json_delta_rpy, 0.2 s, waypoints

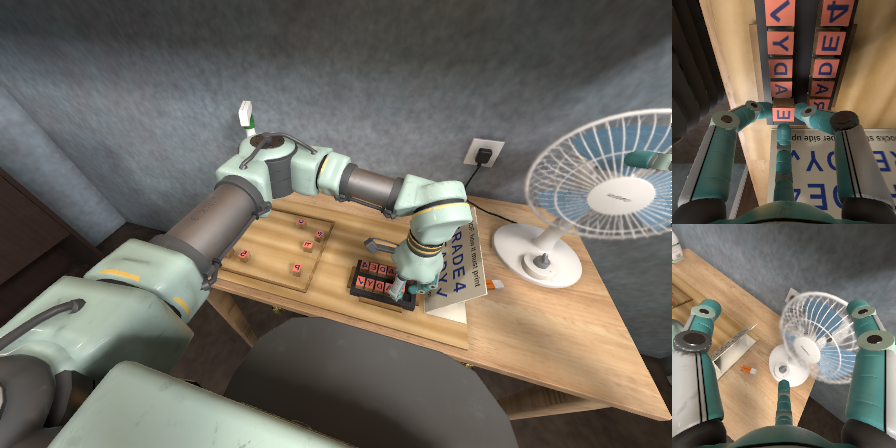R 448 -315 388, 84 36 -41, 33 -93 -15, 142, tips 0 -82 147, 71 41 147, -71 41 147. L 398 -51 61, 0 1 -100, 87 50 0, 23, tips 0 20 147, 19 -11 147, -14 -8 145. Base. Head 16 47. Camera 102 20 547, 66 19 -73, 28 -96 0

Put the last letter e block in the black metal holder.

{"right": {"position": {"x": 0.0, "y": -0.1, "z": 0.0}}, "left": {"position": {"x": 0.1, "y": 0.6, "z": -1.7}, "rotation": {"roll": -0.2, "pitch": 0.0, "yaw": 0.0}, "grip": 0.05, "thumb": {"thumb_x": 0.0, "thumb_y": -2.6, "thumb_z": -1.6}, "index": {"index_x": -3.2, "index_y": 4.5, "index_z": -1.6}, "middle": {"middle_x": -0.4, "middle_y": 0.1, "middle_z": 0.2}}, "base": {"forward": 0.0, "left": -0.2, "turn_left": 0.0}}
